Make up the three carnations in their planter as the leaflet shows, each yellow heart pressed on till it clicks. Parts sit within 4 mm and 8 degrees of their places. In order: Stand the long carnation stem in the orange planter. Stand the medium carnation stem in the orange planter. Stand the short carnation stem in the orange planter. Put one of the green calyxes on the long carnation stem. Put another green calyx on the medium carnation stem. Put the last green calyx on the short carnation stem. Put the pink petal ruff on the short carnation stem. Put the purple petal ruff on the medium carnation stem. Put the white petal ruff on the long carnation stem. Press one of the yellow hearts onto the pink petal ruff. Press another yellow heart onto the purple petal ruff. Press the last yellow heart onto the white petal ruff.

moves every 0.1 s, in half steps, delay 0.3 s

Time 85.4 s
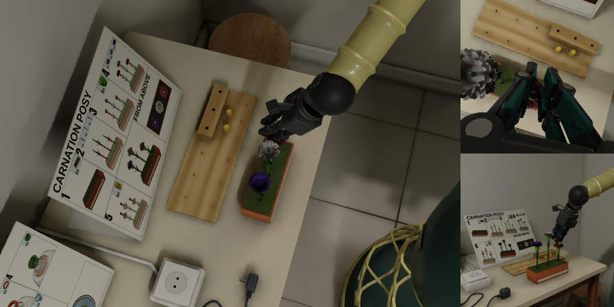C567 R513801398453588510522500598014e618704471

R502492499
hold
hold
R499504498
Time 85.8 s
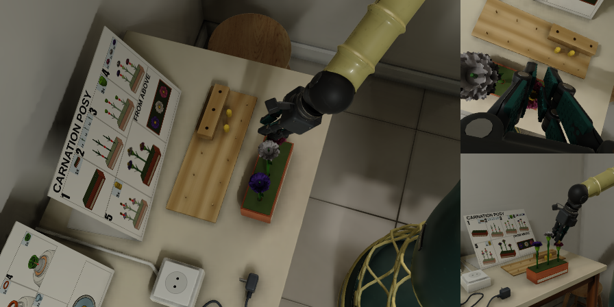C567 R513799398453588510522500598014e619704471

R499508498
hold
R499504498
R500502500
R500502500500500500515
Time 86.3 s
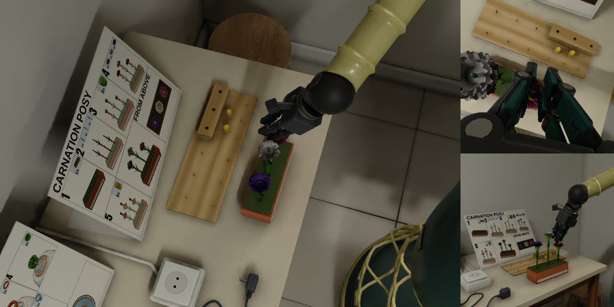C567 R512801398453588510522500598014e618704470

R500500500500500500511
hold
R499500498
R499498498
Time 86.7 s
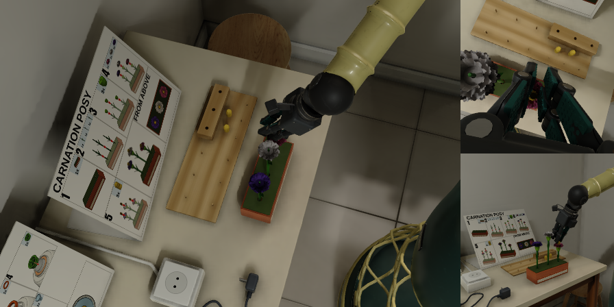C567 R512801398454588511522500598020e618704470

R498482501e505504506
R494470505
R480482514
R465504524
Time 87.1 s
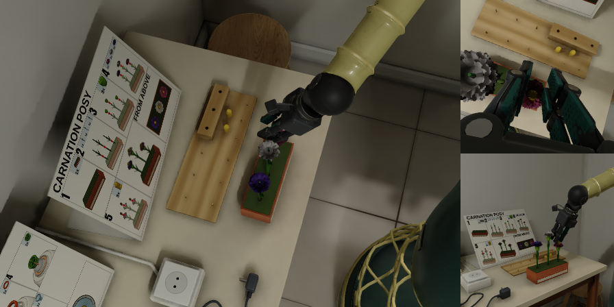C567 R512800398454588510522500598025e618704471

R450532534500502500500e468518507
R443552542500504500500e454524510
R440564546e448526508
R441568543501504502500e447526506
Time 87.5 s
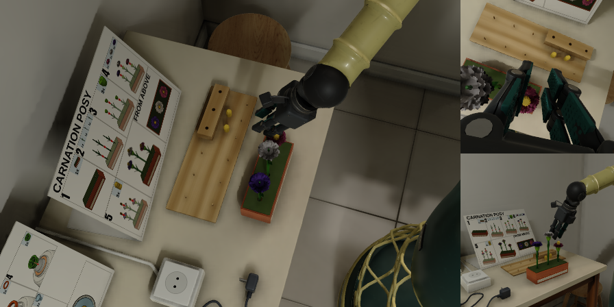C567 R507798402454588510522500598025e615706472

R447570540e447530506
R450570539501502502500e449530506
R459560530501502502500e455526505
R472546521e466520504
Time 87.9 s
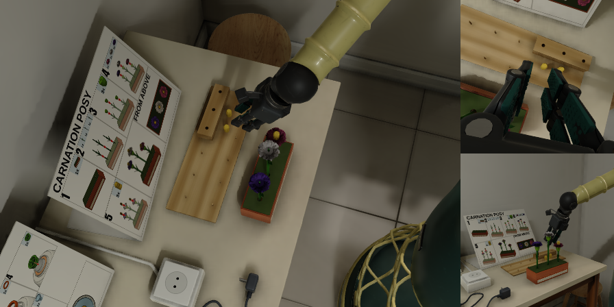C567 R494812411454588512524500597025e604712474

R487524509e483512502
hold
R502500499
hold
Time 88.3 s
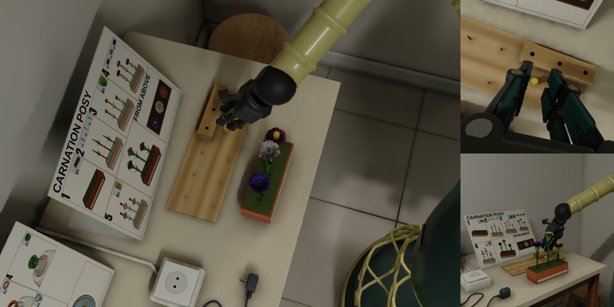C567 R487824417454588513526500597025e597716475

hold
hold
R489514501500502500500
R481528503
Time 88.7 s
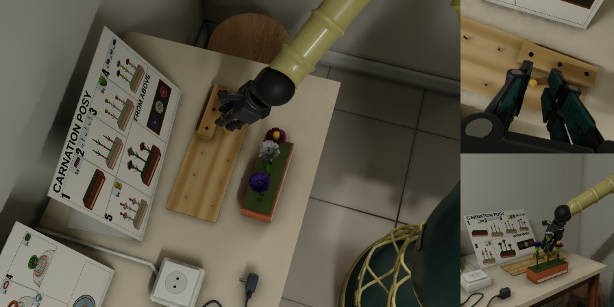C567 R487824417454588513525500597025e597716475

R478538505
R482534505
R488522504500500500500
R494514501
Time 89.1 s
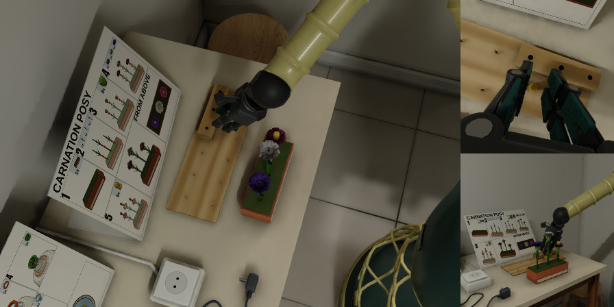C567 R483830418454588513526499596025e593718474

hold
hold
hold
R499498498500500500475
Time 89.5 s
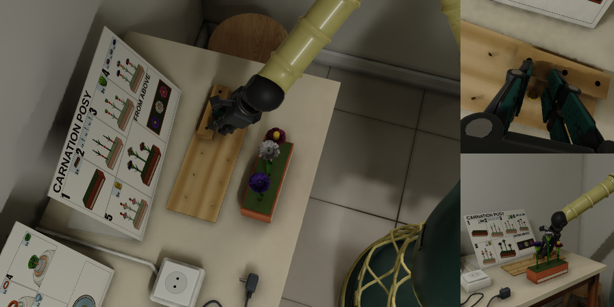C567 R482833419454588513526499596025e590719473

hold
R500500500
hold
hold
hold
